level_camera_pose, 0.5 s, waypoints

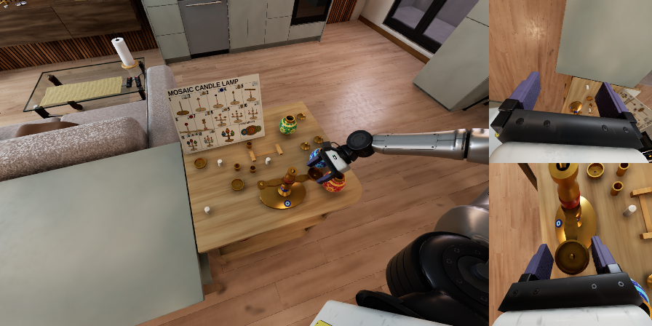R 266 597 342, -68 71 -21, -29 0 96, 66. L -405 306 -81, 0 100 0, -35 0 94, 94. Base. Camera 750, 0 84 54, 100 0 0
R566649336432571479471500596066 L399576230500600500465500594094 B500500500

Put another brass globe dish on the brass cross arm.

R567647336432571479471500596078
